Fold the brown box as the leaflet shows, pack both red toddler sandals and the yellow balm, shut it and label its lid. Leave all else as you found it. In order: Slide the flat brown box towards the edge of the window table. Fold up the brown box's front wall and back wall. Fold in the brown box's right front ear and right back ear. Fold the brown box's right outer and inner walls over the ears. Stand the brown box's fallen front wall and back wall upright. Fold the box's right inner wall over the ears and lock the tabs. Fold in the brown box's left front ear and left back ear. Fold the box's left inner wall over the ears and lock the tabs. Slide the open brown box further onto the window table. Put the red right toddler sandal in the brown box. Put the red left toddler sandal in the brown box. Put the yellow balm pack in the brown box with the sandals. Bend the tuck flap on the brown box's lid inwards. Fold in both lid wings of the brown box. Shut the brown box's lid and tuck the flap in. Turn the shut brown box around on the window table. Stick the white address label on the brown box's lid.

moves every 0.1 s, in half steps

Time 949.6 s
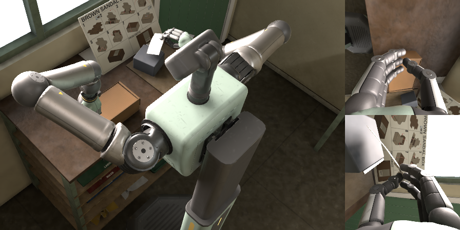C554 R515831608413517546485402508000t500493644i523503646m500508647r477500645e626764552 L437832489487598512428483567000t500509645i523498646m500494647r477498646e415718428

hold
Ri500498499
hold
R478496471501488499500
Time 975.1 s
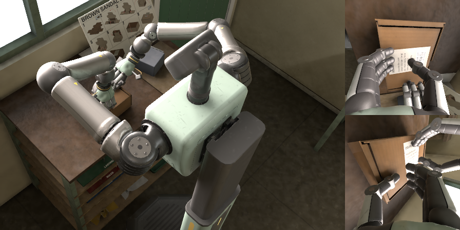C554 R457847538446565446456424453014t500485644i523516646m500516647r477516647e569780568 L447847515487599512429483568030t500521645i523472649m500473649r477471648e424735454

L500486497t500499500i500504500m500498500r500503500
Rt500489503 L500490497t500499500i500509498m500508498r500510499
Li500509498m500510498r500510498
Rt500488503 Li500507498m500509498r500508498
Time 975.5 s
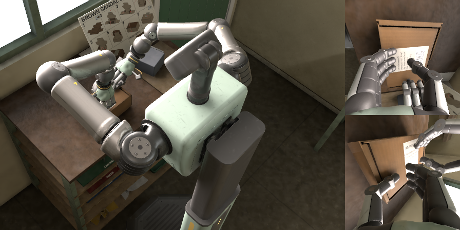C554 R457847538446564445456424453015t500484644i523516646m500516647r477516647e569780568 L447846515487598512429483568024t500520645i523479647m500478648r477479647e424734454

Lr500504499
hold
Rt500488504
hold
Rt500487504
L500500500501500501500
L500504508510496510500
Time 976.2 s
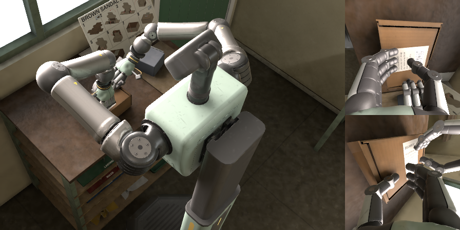C554 R457847538446564445456423453015t500483645i523516646m500516647r477516647e569780568 L447846515487598512429482568020t500520645i523482646m500482647r477482647e424734454

L497510517516492517500
Rt500487503 L495514515512494513500
Rt500486503 L498516510
L498510504
